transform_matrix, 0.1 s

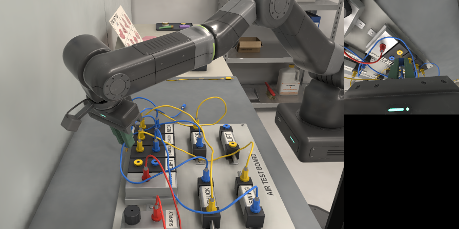R 660 290 141, -18 -32 -93, 80 -60 5, 12. Base. Camera 571 898 524, -2 -88 -47, -100 2 0
matrix: 0.571 0.802 -0.178 0.660 0.737 -0.596 -0.320 0.290 -0.363 0.051 -0.931 0.141; gripper: 0.012
base: 0.000 0.000 0.000

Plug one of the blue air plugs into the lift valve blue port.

matrix: 0.518 0.811 -0.273 0.628 0.693 -0.584 -0.423 0.285 -0.502 0.030 -0.864 0.114; gripper: 0.000
